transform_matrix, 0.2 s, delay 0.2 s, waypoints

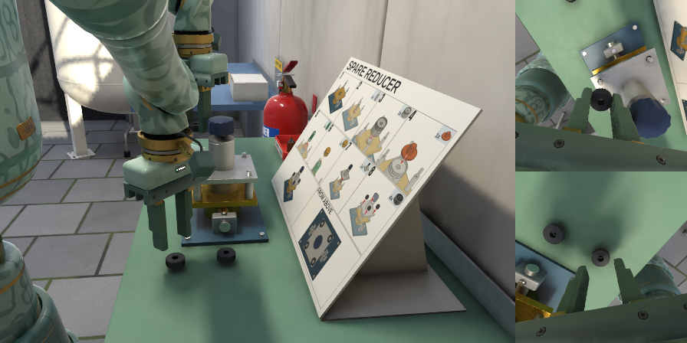R 370 -138 914, 0 -1 -100, -68 -73 1, 35. L 405 52 1022, 1 0 -100, 77 -64 0, 26. Base. Camera 420 -661 1225, 12 92 -38, 99 -13 2
right matrix: 0.731 -0.682 0.000 0.370 -0.682 -0.731 -0.007 -0.138 0.005 0.005 -1.000 0.914; gripper: 0.035
left matrix: 0.636 0.771 0.006 0.405 0.771 -0.636 0.001 0.052 0.005 0.004 -1.000 1.022; gripper: 0.026
base: 0.000 0.000 0.000

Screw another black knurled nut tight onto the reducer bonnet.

right matrix: 0.731 -0.682 0.000 0.370 -0.682 -0.731 -0.007 -0.138 0.005 0.006 -1.000 0.915
left matrix: 0.637 0.771 0.007 0.405 0.771 -0.637 -0.003 0.053 0.002 0.008 -1.000 1.013; gripper: 0.000
base: 0.001 0.001 -0.001
